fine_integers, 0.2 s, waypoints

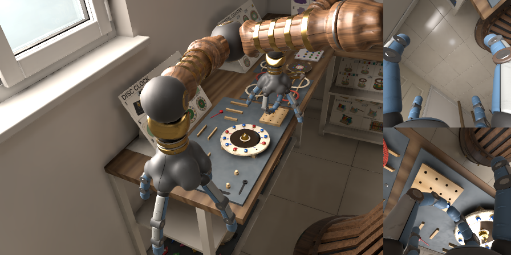R 479 -196 68, 0 0 -100, 23 97 0, 7, tips 0 -13 163, 122 0 175, 0 14 164, -121 0 175. L 446 549 291, 0 0 -100, 0 -100 0, 195, tips 0 110 179, 110 0 179, 0 -110 179, -110 0 179. Camera 141 940 867, 45 -67 -59, -87 -48 -11
47902,-19570,6829,3626,31178,-11,680,0,-1264,16346,12153,-1,17476,-10,1377,16361,-12102,-2,17512,44582,54882,29130,-31392,5,30,19540,0,10972,17884,10980,1,17880,0,-10980,17880,-10983,1,17879

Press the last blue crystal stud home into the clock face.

47791,-13153,6856,295,31395,-5,0,0,-647,15869,11895,-1,17581,-9,413,15680,-11942,-2,17545,44617,54942,29094,-31409,9,14,19540,0,10972,17885,10980,1,17880,0,-10980,17880,-10984,1,17878
